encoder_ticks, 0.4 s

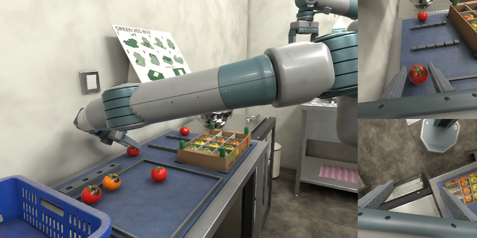R joints 124 49 -93 112 -60 102 -114, 490 -254 380, 0 0 -100, 0 100 0, 128. L joints 74 58 -87 52 -37 62 -86, 742 479 62, 39 -67 -63, -86 -50 0, 58. Torso joints 768. Base. Camera -190 709 405, 87 -43 -24, -45 -89 -5
3460,2603,990,3320,1360,3212,748,128,2885,2704,1053,2635,1632,2759,1065,58,768,0,0,2048

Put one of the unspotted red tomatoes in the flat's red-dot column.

3460,2603,990,3320,1360,3212,748,128,2880,2701,1054,2630,1634,2759,1061,55,768,0,0,2048
